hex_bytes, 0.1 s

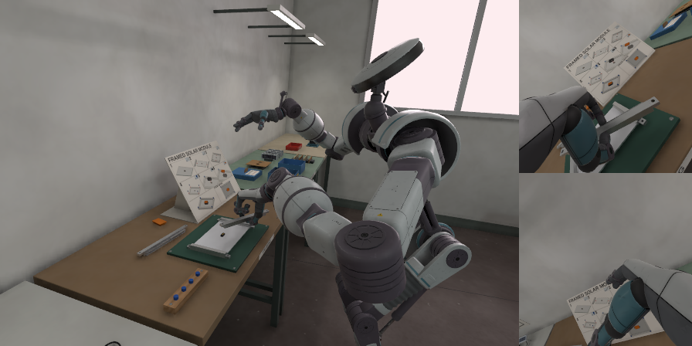R -44 220 1414, -49 43 -76, -81 9 58, 119, tips 21 -14 152, 30 130 154, 6 130 155. L -40 507 1002, -27 96 5, 74 24 -62, 6, tips 24 -39 133, 27 -75 135, 9 -55 78. Camera 1385, 1 30 95, 100 -4 0

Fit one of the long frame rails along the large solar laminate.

8008007FF8008008000008008008008008008008008008007B78428407E77FD725FFF800800800800800800800800800
